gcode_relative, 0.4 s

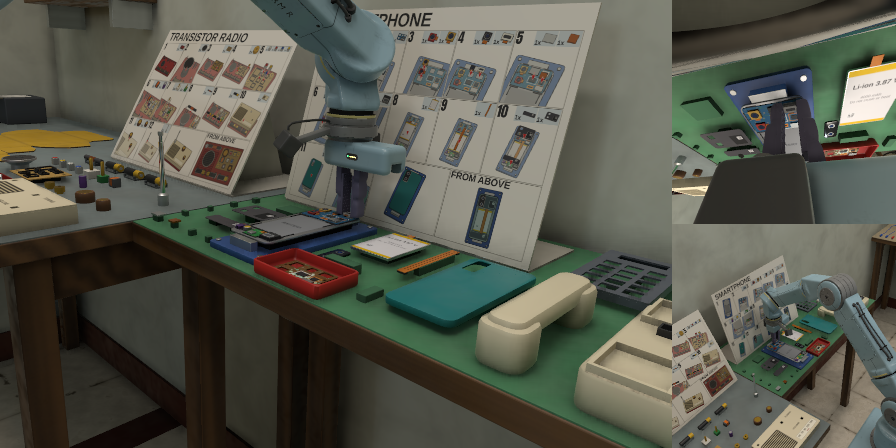R 645 -106 37, 0 0 -100, 0 -100 0, 13. Camera 104 -597 222, 70 66 -28, 69 -72 4

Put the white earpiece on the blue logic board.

G91 G1 X0.1 Y-0.3 Z-1.1 A0.5 B0.1 C0.0 S23.1
